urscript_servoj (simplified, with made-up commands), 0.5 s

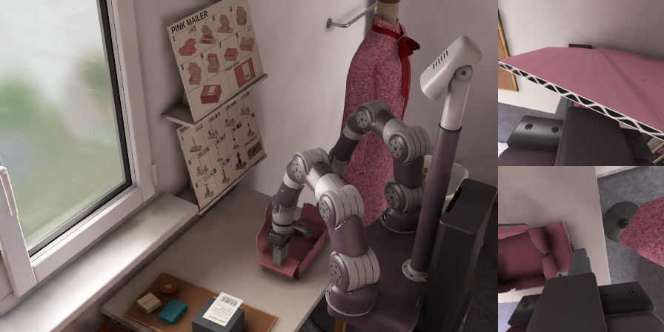R joints 29 8 64 83 30 18 -55, 397 -335 844, 21 6 -98, -3 -100 -6, 0. L joints -34 33 37 85 -6 28 41, 388 -19 828, 0 6 -100, 2 -100 -6, 25. Torso joints 699. Base. Camera -304 1244 2151, 45 -70 -55, -84 -54 0
right: servoj([0.5003, 0.1477, 1.1192, 1.4416, 0.5220, 0.3080, -0.9574])
right: rq_move(255)
left: servoj([-0.5936, 0.5697, 0.6409, 1.4761, -0.1124, 0.4935, 0.7183])
left: rq_move(187)
set_torso([0.699])
set_base([0.000, 0.000, 0.0000])

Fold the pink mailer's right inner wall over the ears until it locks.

right: servoj([0.3977, 0.2542, 0.9463, 1.4250, 0.4235, 0.6582, -0.7843])
right: rq_move(222)
left: servoj([-0.5977, 0.5949, 0.6444, 1.4599, -0.1297, 0.4921, 0.7433])
left: rq_move(185)
set_torso([0.698])
set_base([0.000, 0.000, -0.0002])
